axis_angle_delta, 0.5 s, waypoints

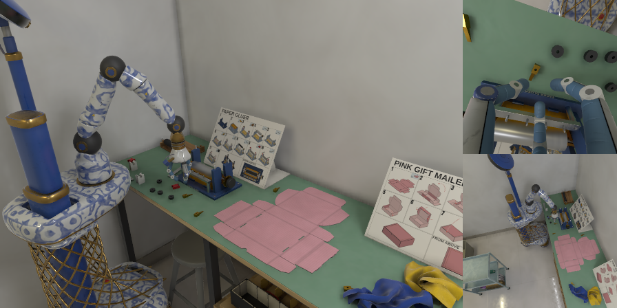R 279 -296 92, 0 0 -100, 48 88 0, 38, tips 0 -27 146, 23 13 146, -23 14 146. Base. Camera -867 -1330 915, 75 50 -43, 53 -84 -6

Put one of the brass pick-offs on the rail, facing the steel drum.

position: -0.5 0.1 -4.8; rotation: 0.00 0.00 1.00 4.0; gripper: 4.2; thumb: 0.0 -0.2 0.0; index: 0.2 0.1 0.1; middle: -0.2 0.1 0.1
base: 0.0 0.0 0.0
